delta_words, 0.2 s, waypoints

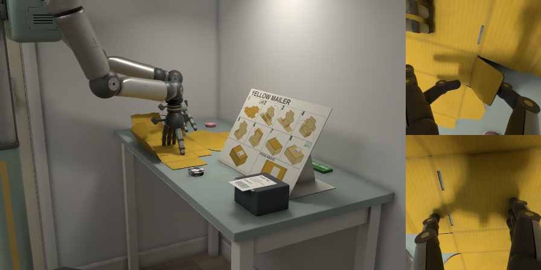R -114 509 1673, 1 100 1, -43 -1 90, 126, tips 0 -76 145, 23 74 147, 0 74 147, -23 74 146. L -109 493 1875, 8 99 -11, -56 14 82, 43, tips 0 32 129, 23 -103 129, 0 -30 130, -23 -102 129. Base. Camera 526, 0 27 96, 100 0 0

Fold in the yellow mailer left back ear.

R left 2 down 12 near 3 tipaway 0 close 9t500508503i500498501m500497502r500499501 L right 11 up 14 near 18 tipnear 3 ccw 1 tipright 1 close 1t500500500i500500500m500500500r500500500 B500500500
